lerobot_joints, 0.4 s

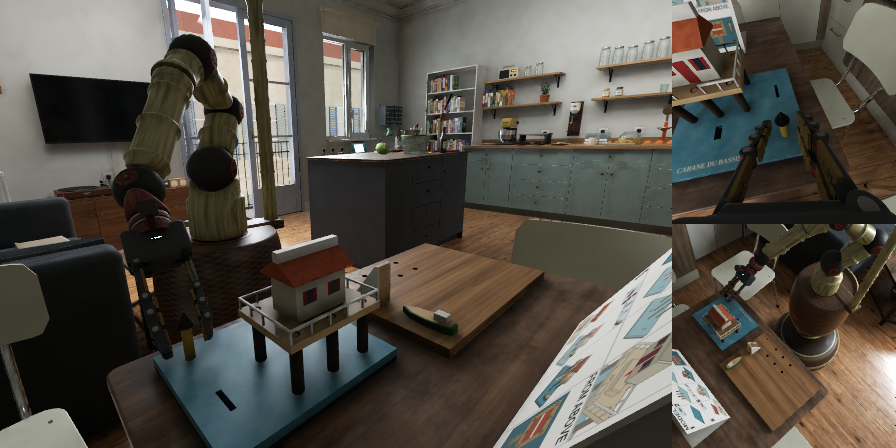R joints 36 -44 95 86 92 28 67, 535 -204 805, 77 2 -64, -3 -100 -6, 41. Torso joints 57. Camera 1006 -272 1062, -79 56 -25, 58 81 -3
{"j1.pos": 35.9, "j2.pos": -43.7, "j3.pos": 94.8, "j4.pos": 86.0, "j5.pos": 91.9, "j6.pos": 27.9, "j7.pos": 66.6, "grip.pos": 31, "t1.pos": 57.0}

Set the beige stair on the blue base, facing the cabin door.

{"j1.pos": 36.2, "j2.pos": -47.1, "j3.pos": 84.0, "j4.pos": 97.1, "j5.pos": 85.4, "j6.pos": 29.0, "j7.pos": 72.7, "grip.pos": 41, "t1.pos": 57.1}
